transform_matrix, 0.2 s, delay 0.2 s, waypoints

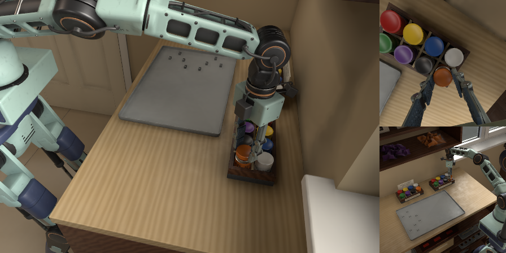R 713 -78 97, 0 0 -100, 65 -76 0, 45. Base. Camera 613 -589 637, -7 72 -69, 99 12 3
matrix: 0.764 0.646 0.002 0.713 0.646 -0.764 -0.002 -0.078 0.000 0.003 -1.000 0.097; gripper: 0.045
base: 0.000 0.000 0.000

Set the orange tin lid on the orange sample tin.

matrix: 0.764 0.645 0.005 0.712 0.645 -0.764 -0.005 -0.078 0.001 0.007 -1.000 0.093; gripper: 0.036
